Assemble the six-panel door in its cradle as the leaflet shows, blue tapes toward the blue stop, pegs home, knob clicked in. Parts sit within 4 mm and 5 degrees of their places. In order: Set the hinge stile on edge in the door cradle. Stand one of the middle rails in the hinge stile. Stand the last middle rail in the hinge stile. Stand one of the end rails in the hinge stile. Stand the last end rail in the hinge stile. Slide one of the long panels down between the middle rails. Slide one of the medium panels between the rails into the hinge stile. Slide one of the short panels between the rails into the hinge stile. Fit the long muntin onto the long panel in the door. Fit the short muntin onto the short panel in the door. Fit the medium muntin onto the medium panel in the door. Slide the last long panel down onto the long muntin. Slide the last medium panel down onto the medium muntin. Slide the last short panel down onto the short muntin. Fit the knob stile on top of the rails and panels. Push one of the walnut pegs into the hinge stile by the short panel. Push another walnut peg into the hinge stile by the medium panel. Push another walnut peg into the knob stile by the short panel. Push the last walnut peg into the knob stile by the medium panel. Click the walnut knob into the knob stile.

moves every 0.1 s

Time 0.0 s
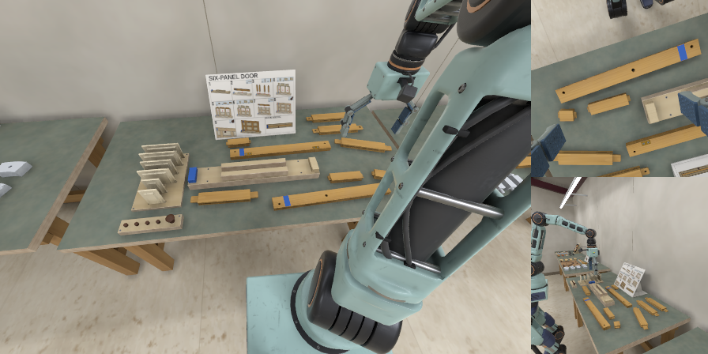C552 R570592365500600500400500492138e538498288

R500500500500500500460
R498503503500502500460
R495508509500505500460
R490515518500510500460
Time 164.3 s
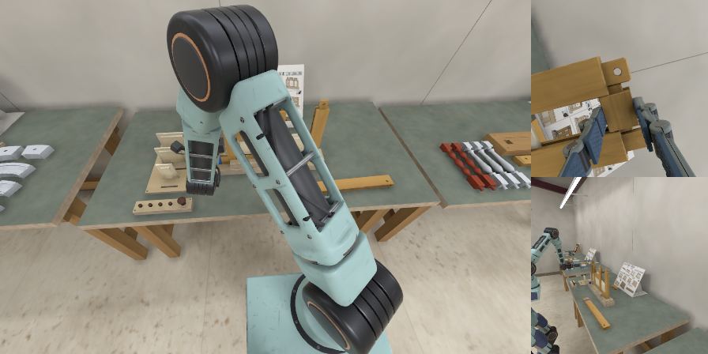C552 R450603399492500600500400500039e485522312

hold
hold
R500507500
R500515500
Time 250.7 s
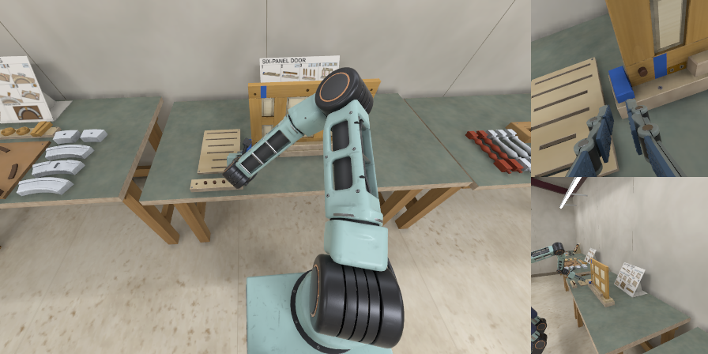C552 R475657406499555584600503499021e537556349

R473498488482506503500
R475498489482506503500
R477498490482505503500
R479498490482505503500
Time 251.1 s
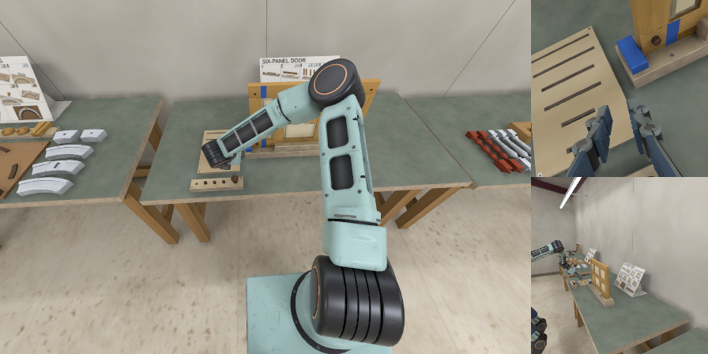C552 R463655402503575566599506489024e532552348

R479499491481506504500
R480500491482505504500
R481500491482505504500
R482500490482505504500
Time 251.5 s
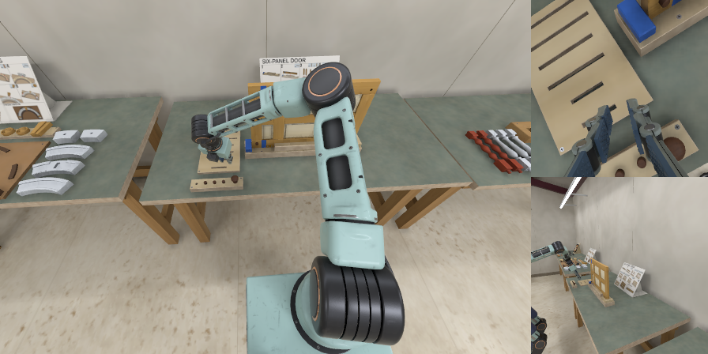C552 R453655397503592540597507478024e529554348

R482500490482505504500
R483501489482505504500
R482502488482505505500e493522506
R483503488483504505500e493524506
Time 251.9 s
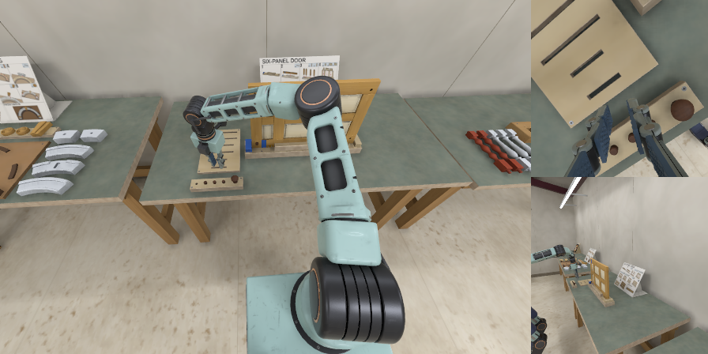C552 R445655392498599513595506469024e525561351

R484503488483504504500e490524505
R484503486482504504500
R483505485482504505500
R484506484483504505500
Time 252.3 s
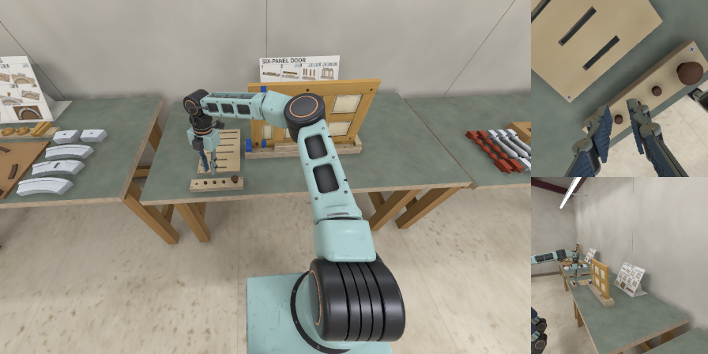C552 R438657386492599487593503462024e520572352

R485506482484504505500
R487505484487503504500
R491504488491502503500
R495503493495501502500
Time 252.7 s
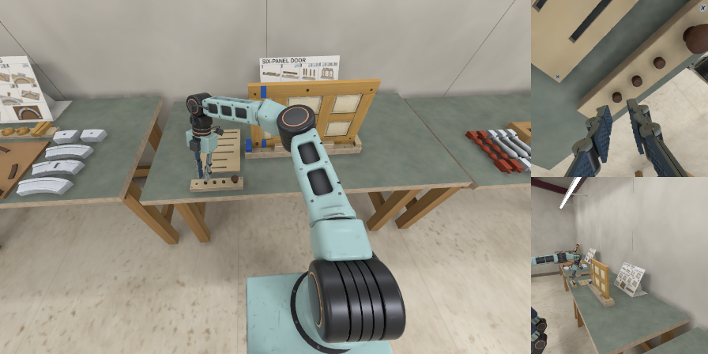C552 R433659380486594470591501458024e516580353

R498501497
hold
R500500500500500500500
hold
R500503500
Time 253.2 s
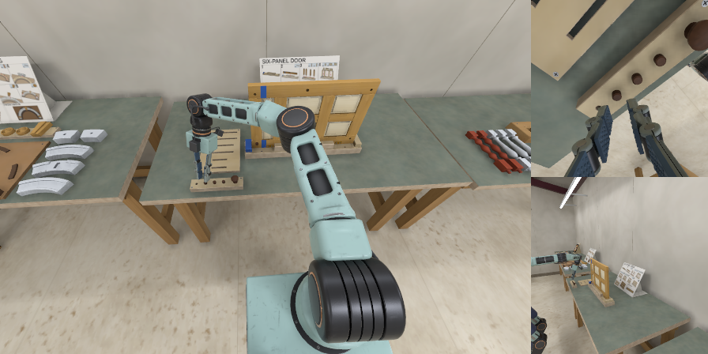C552 R433659379485594470591501458024e516580353

R500507500
R500512500
R500514500
R500513501
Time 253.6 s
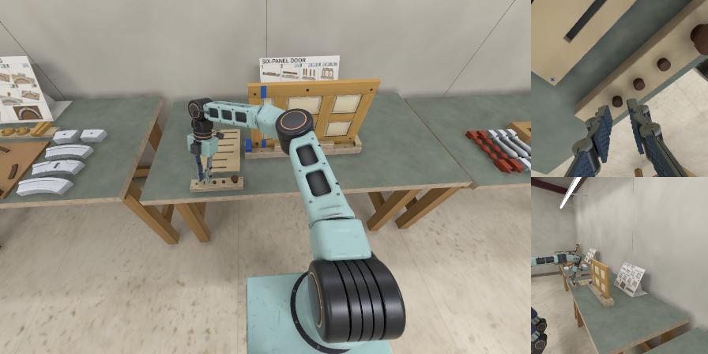C552 R433663379485594469591501458024e515583353

R500509501
R500505500
hold
hold
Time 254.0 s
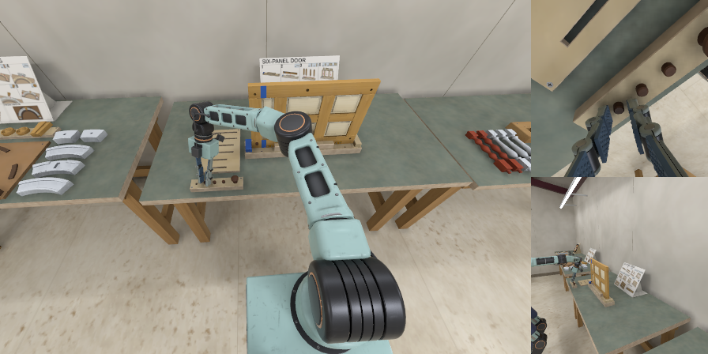C552 R433666380485594469591501458024e515584353

hold
R501500500500500500476
hold
R500500500
hold
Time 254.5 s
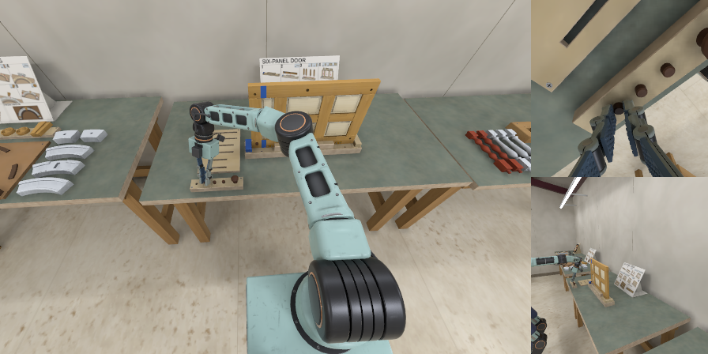C552 R433666380485594470591501458013e515584353

hold
hold
hold
hold
R500493500
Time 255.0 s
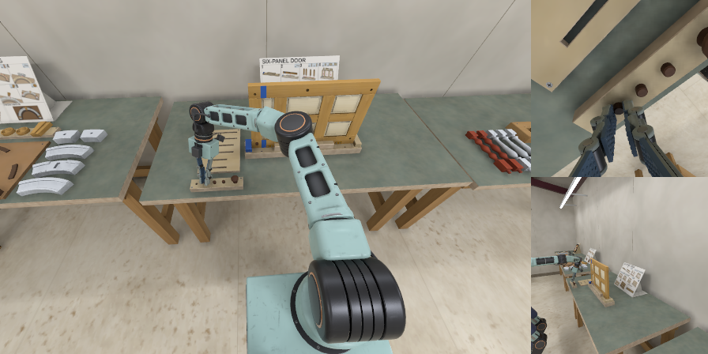C552 R433666379485594469591501458012e515584353

R500486500
R501482501
R504481502501500499500
R516477505506499497500
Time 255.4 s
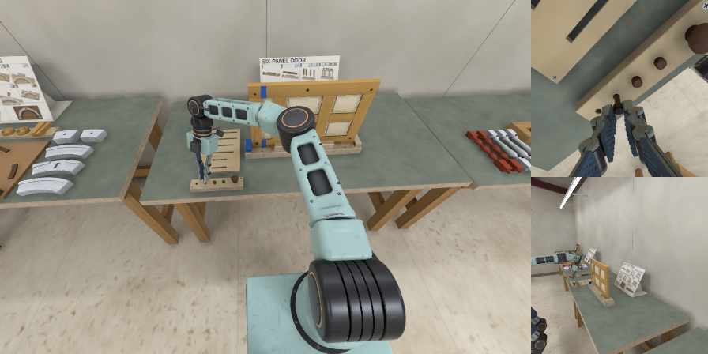C552 R434660380486594470591501458012e516580353

R529474508511498495500
R540475512514497494500e535467497
R547478514516497494500
R550484513516498494500
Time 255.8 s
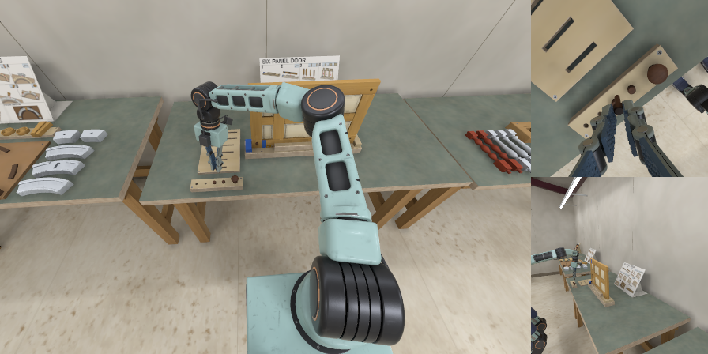C552 R450649385494599491592502462012e531565351

R551488513516499494500
R552491513516499495500e540471484
R553492513516498496500e541475482
R554495512516498496500e539475479
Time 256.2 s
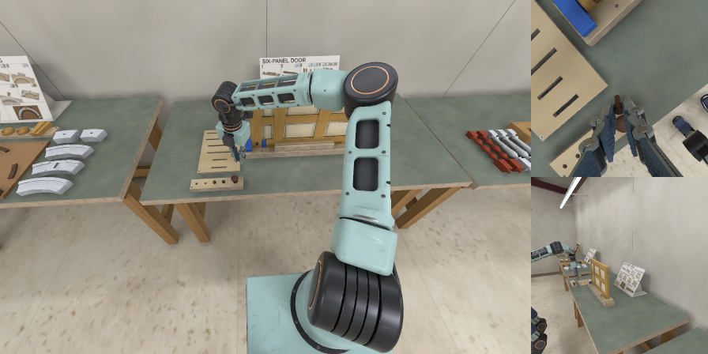C552 R473644390501599516593505465012e549551345

R552497512515499496500e536478478
R553499512515499497500e535482477
R554500513515498497500e534484475
R554501512515497497500e533486474
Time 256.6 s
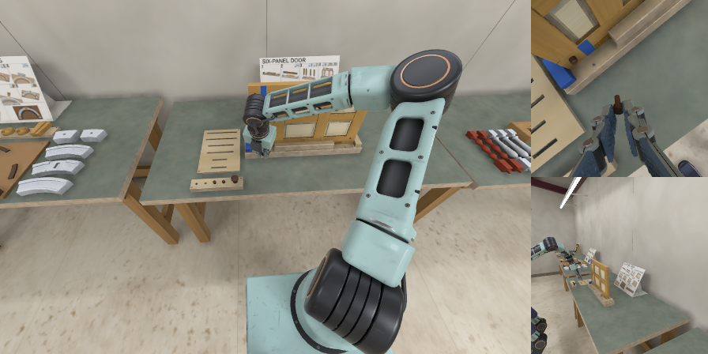C552 R497643396505592538595508468012e565543334

R553502512515497497500e532491475
R554504512515497497500e533496475
R553505511514497498500e533504476
R553505511514497498500e536509474
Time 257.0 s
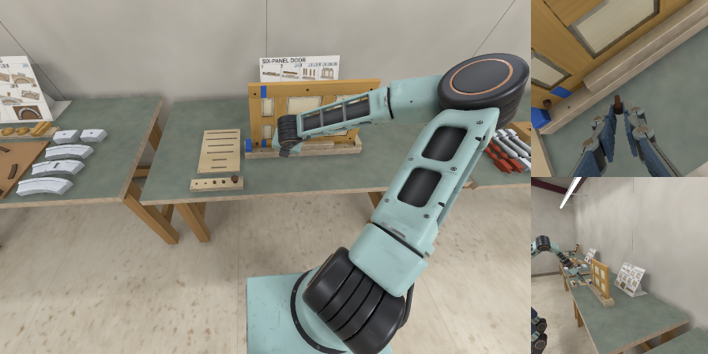C552 R520645401506581558596511475012e580541323

R553505511514496497500e537515474
R553506511514496497500
R551507511513496498500
R553509512513495497500
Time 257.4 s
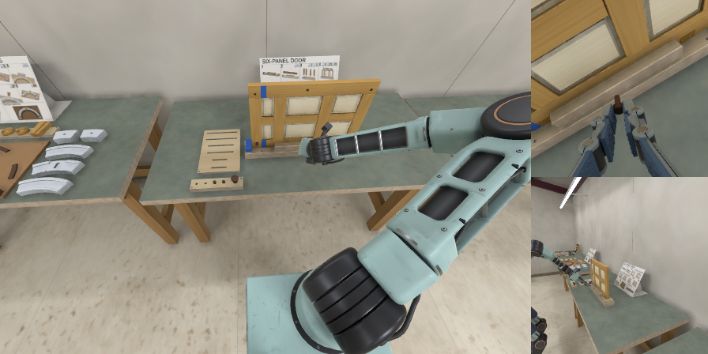C552 R543648405505568573598511483012e596549311

R553509512513495497500
R553509512513494497500
R553510511512494496500
R553511511512494496500
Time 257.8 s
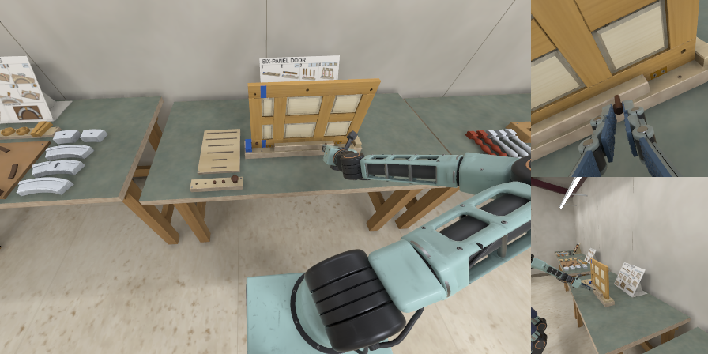C552 R563652410501556583599509492012e610564296

R553512511512494496500
R552513511511494496500
R551513512510495496500
R544512512508496496500
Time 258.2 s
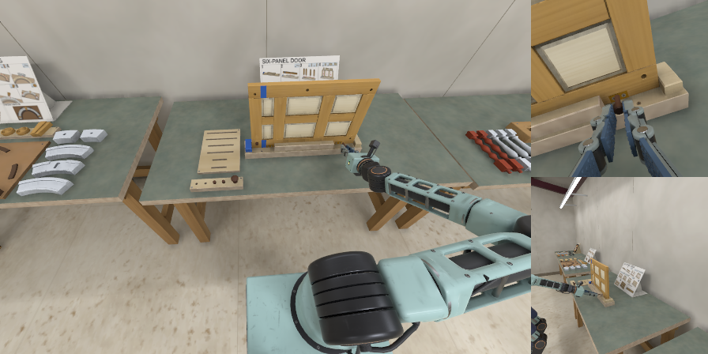C552 R585657415496542591600504503012e617587279

R534510513506496497500
R519506515504498498500
R508503515
R501501510
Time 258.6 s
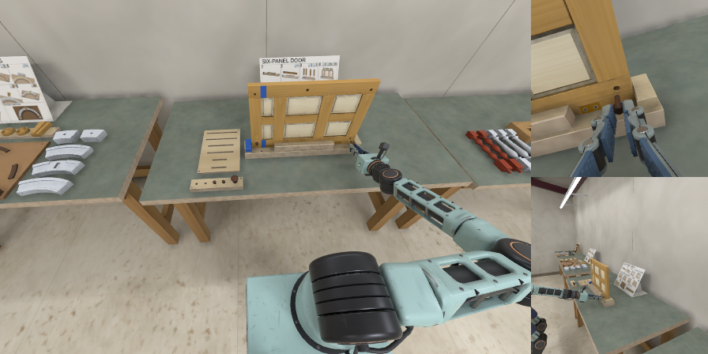C552 R597661421493535593600500508012e616601277

hold
hold
hold
hold
R500499503
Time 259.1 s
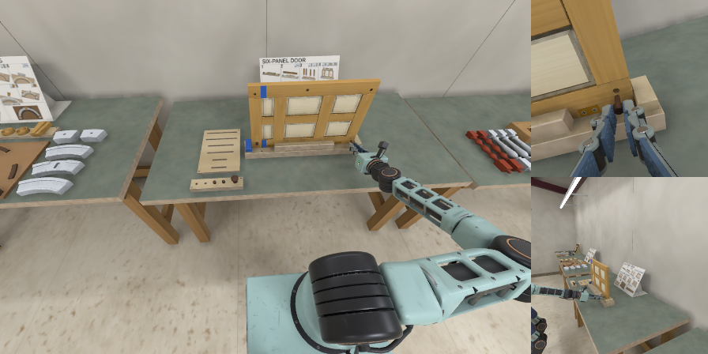C552 R597661422493535593600500507012e616601278

R500498505500501500500
R499499505
R500499505
R500500506
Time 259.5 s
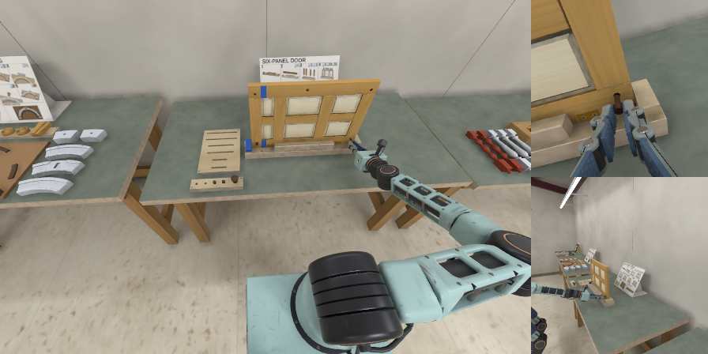C552 R597661425494535593600500507012e616600280

R500500506
R500500506
R500500505
R500500506
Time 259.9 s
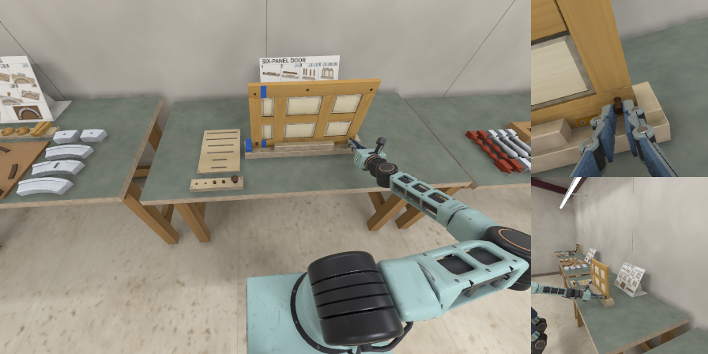C552 R597661427494535593600500507012e615600283

R500500506
R500500506
R500500506
R500500505
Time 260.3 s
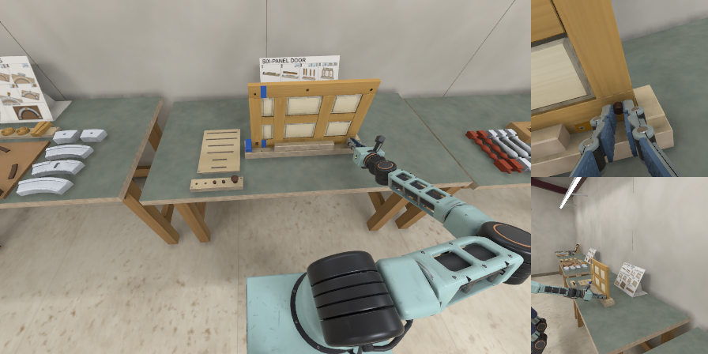C552 R597661430494535593600500507012e615600285

R500500505
hold
R500500500
hold
hold
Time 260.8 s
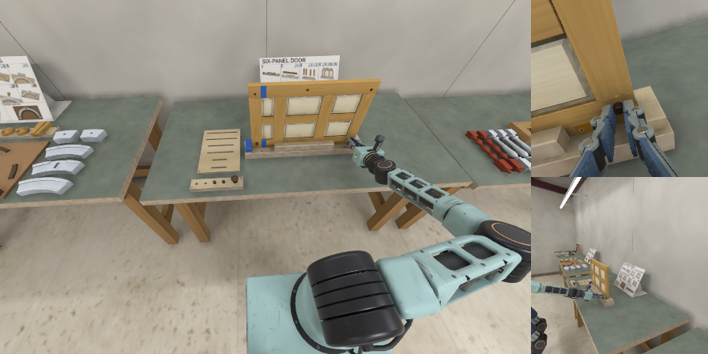C552 R597661430494535593600500507012e614600286

hold
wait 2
R500500500500500500510
R500500500500500500508
hold
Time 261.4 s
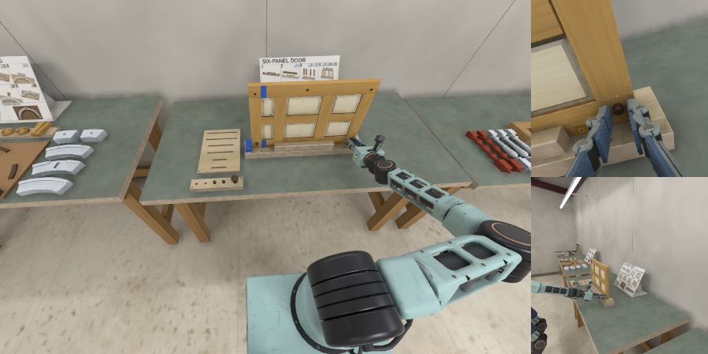C552 R597661430494535593600500507021e614600286

hold
hold
R500497494
R500494485
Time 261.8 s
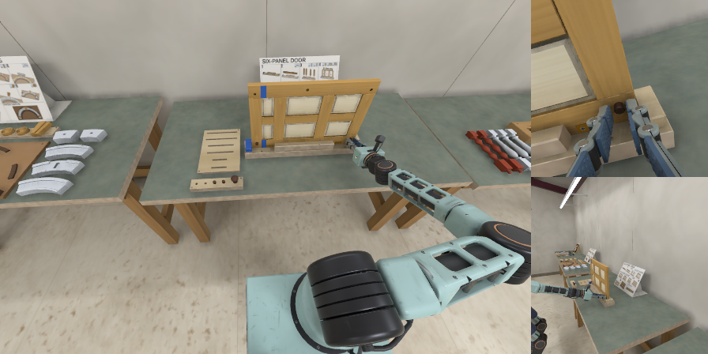C552 R597660428494535593600500507021e615600285

R496491480500501500500
R488489481498502500503
R473488485496505499500
R458487489493507498500
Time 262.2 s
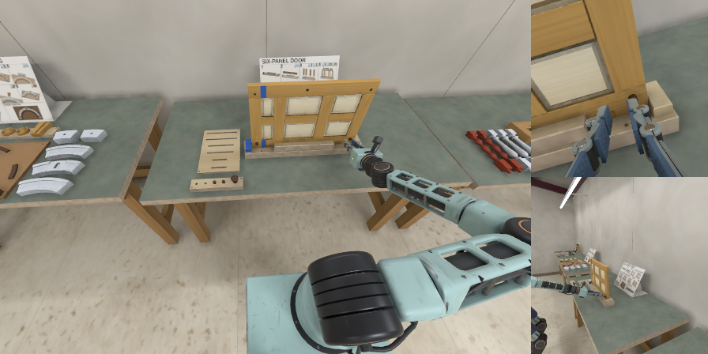C552 R589655421499539592600499501024e616589283

R448488490491508498500
R447488489489508497500
R447488487488508497500
R447489486488507496500
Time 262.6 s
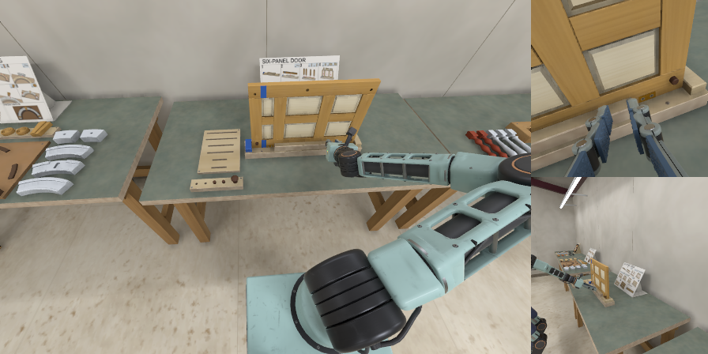C552 R566649415512552585599494490024e609566301

R447490486487505496500
R446490485486504497500
R446490484486504497500
R446492484485503497500
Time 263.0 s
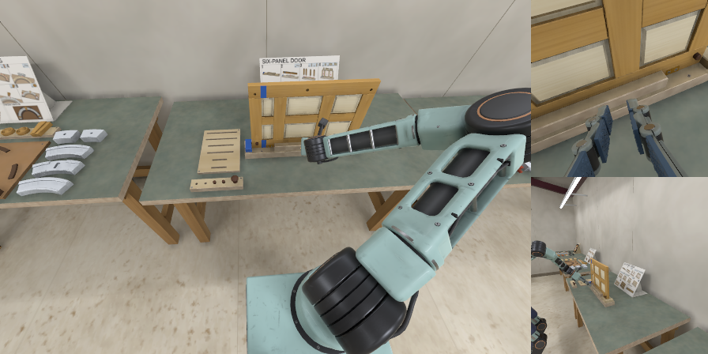C552 R544645408520566572598486486024e592549317

R445493485484502498500
R445493484484501498500
R445494484483501499500e460489523
R445496484482500500500e464497523
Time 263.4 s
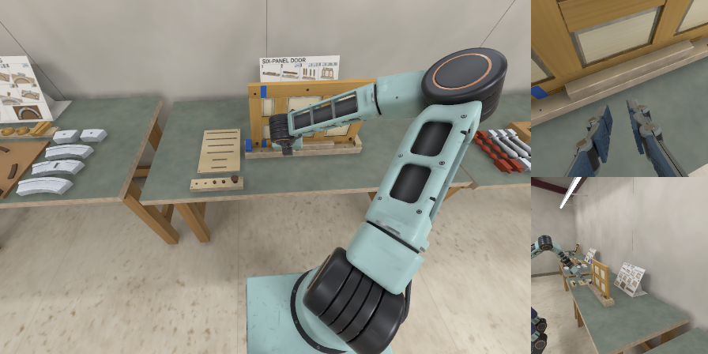C552 R523643402523579556597481487024e573540328

R446499484482500501500e466503523
R445500483482499501500e466508523
R446502483482499502500e468515523
R446503484482499503500e467519523
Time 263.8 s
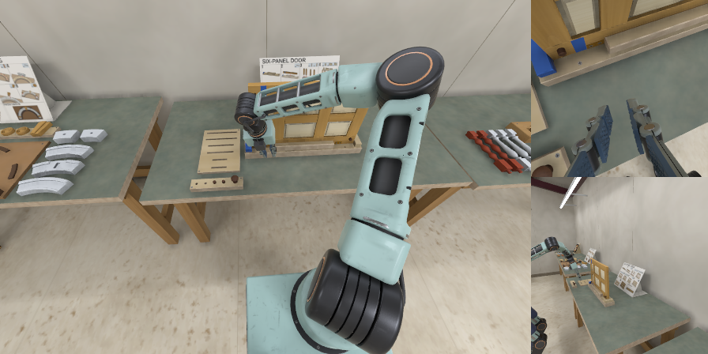C552 R497643394521593530598480494024e558544338

R447506484481498503500e466523523
R446508484481498504500e464526522
R447510485481498505500e463529520
R448512486482498505500e461531517
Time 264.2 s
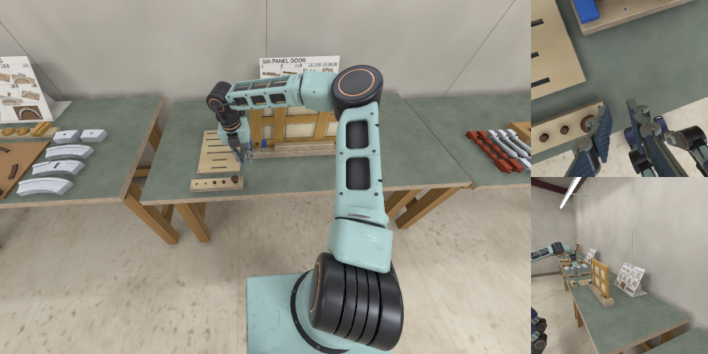C552 R473646387515599503599485502024e542555347

R448516487482499506500e459535515
R448518488482499506500e458538511
R451520489483499506500
R455522490485499506500
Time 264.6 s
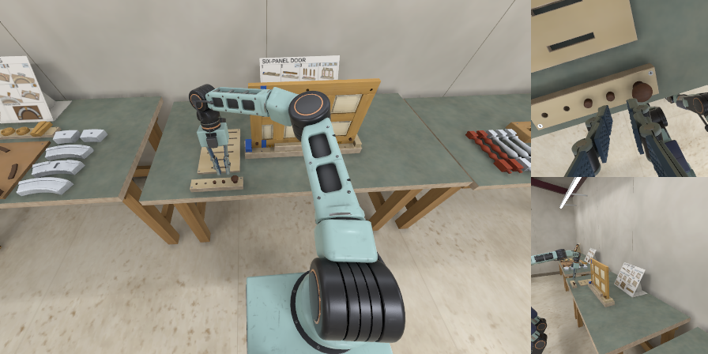C552 R451654382507597476600495506024e523571352

R464519493489499505500
R476513496493500504500
R488506498496500502500
R497502500499500501500
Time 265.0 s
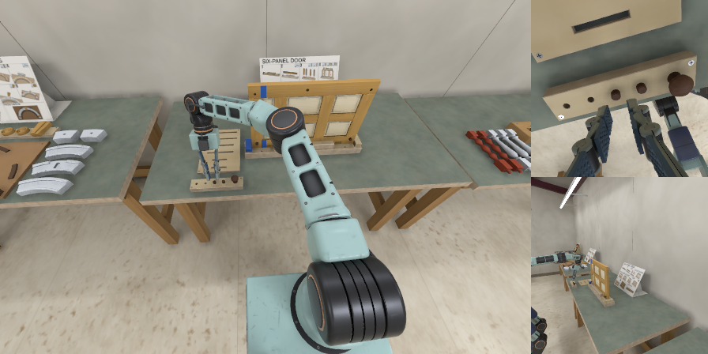C552 R443659380503594466600500507024e510580352

R499501500
hold
hold
R500503500
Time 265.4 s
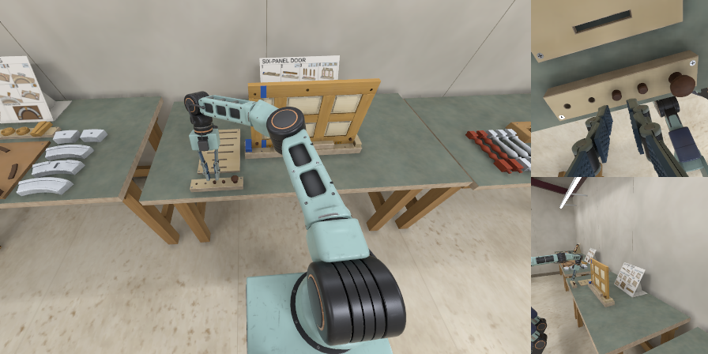C552 R442659380502594466600500507024e510580352

R500508501
R500512501
R500514500
R500512500
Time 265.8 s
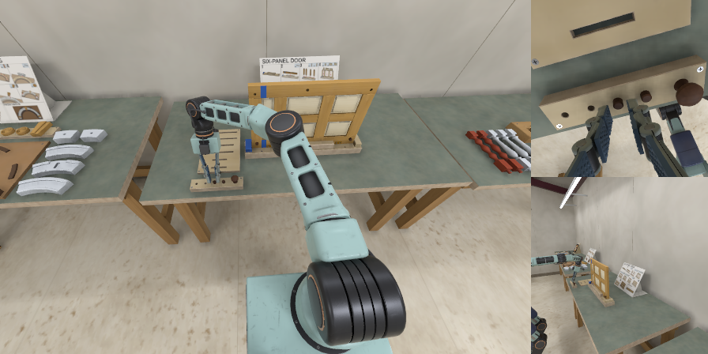C552 R442664380502594466600500507024e509583352

R500508500
R500504500
hold
hold
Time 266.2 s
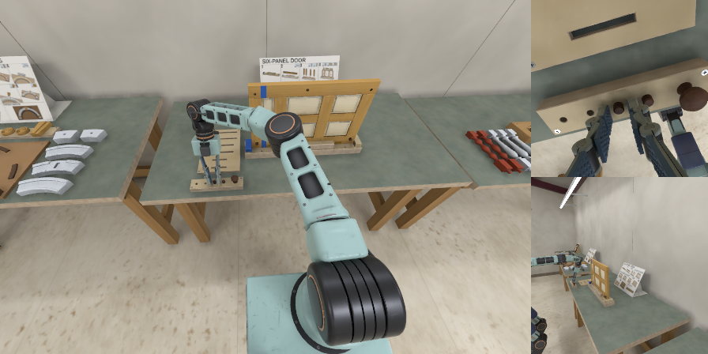C552 R442666380502594466600500507024e509584352

R500500501500500500476
hold
hold
hold
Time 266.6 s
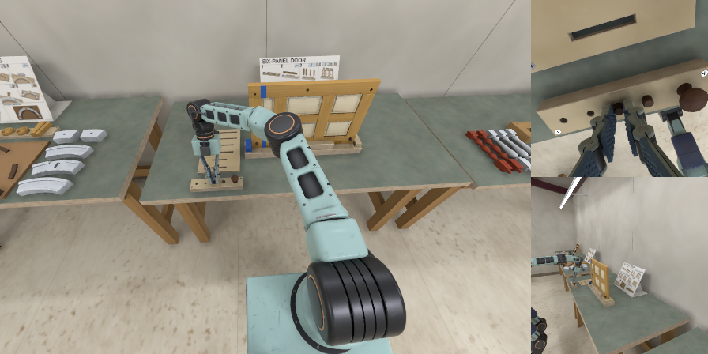C552 R442666381502594466600500507013e509584352

hold
hold
R500493500
R500486500
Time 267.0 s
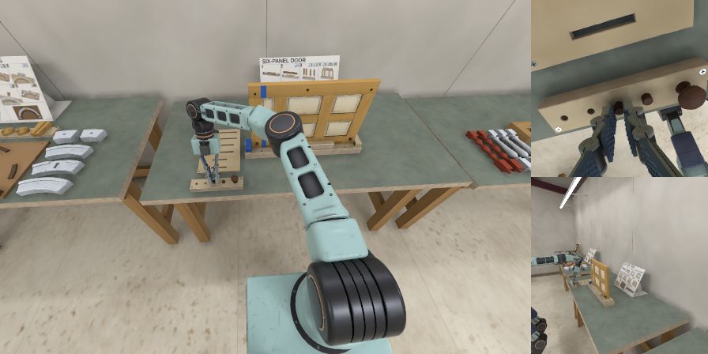C552 R442664381502594466600500507012e509583352

R501482500501500500500
R501482501502500500500
R503481504506500500500
R506482506510500500500
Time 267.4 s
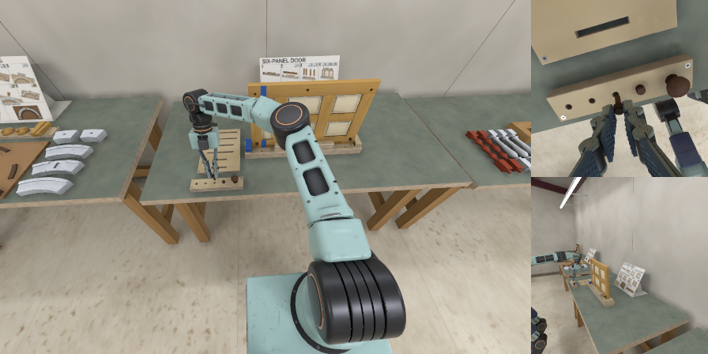C552 R443656382502596473600500507012e512577352

R510480509515500501500
R512479510517499501500e532470498
R513479509517499500500e528472496
R512479510518500500500
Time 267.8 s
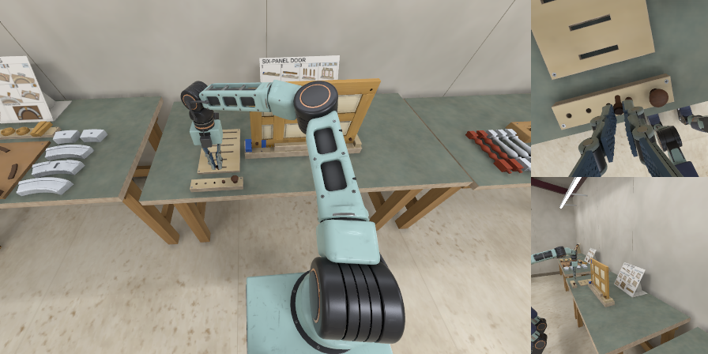C552 R448647386502600498600498508012e525565351

R513478510518500500500
R514478509518500501500
R515479509518500501500
R515479509518500500500
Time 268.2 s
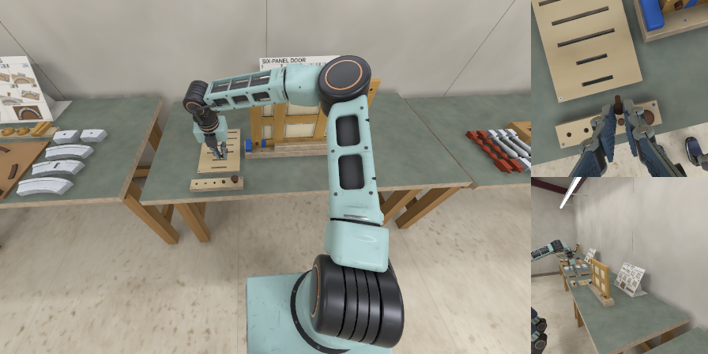C552 R454639389501597523600498507012e534550347

R516478510518501500500
R517478509518501501500
R518478509518500501500e516475484
R518478509518500501500e514478484
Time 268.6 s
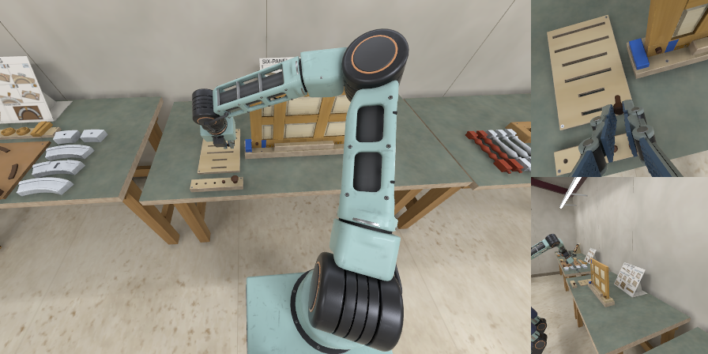C552 R462628394500586552600497506012e541538340

R518477511518501501500e513479483
R519476511518501501500e512481483
R521475512519500501500e513483484
R523475512519500501500
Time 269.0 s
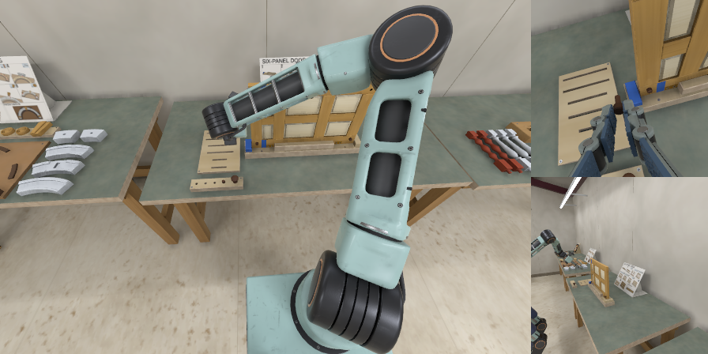C552 R471618398498568573600498505012e547529332

R524475513518500502500
R524473514518500502500
R526472516518499502500
R526472519518498502500
